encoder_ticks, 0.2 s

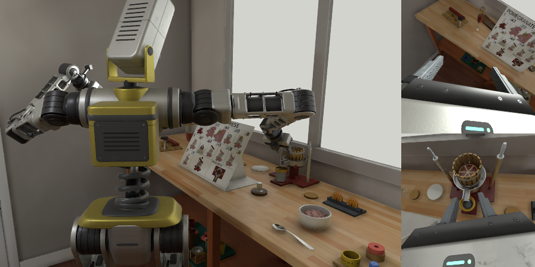R joints 43 95 -66 104 -144 47 81, 429 -591 164, 55 -48 -69, -65 -76 1, 46. L joints 55 47 -20 112 -109 87 7, 517 215 379, 63 -44 -64, -58 -82 0, 110. Torso joints 459. Base. Camera -929 -177 551, 98 -3 -22, -3 -100 0
2538,3125,1294,3230,415,2580,2969,46,2673,2588,1815,3321,811,3033,2127,110,459,0,0,2048

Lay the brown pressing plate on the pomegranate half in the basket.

2514,3126,1266,3330,359,2670,3110,46,2673,2588,1815,3321,811,3033,2127,110,459,0,0,2048
